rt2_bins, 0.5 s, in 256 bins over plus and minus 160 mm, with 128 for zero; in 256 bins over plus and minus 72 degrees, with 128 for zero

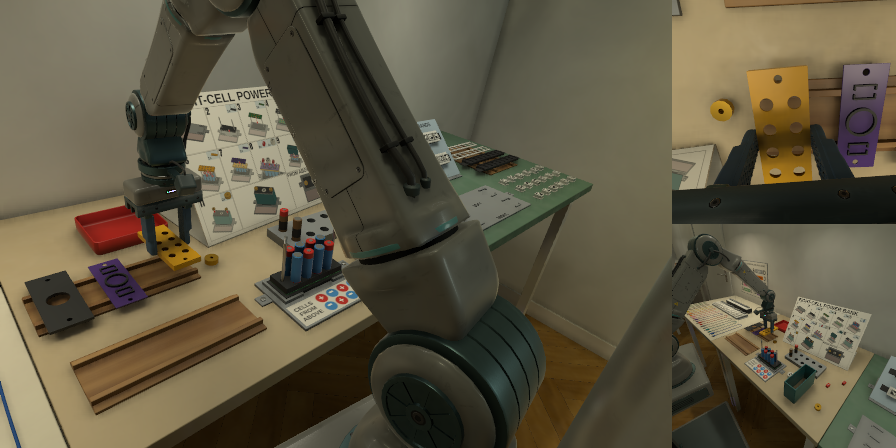R 590 81 866, 0 0 -100, -18 98 0, 49. Camera -66 250 1282, 68 -56 -48, -58 -81 12

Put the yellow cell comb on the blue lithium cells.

0 108 96 161 128 128 162 166
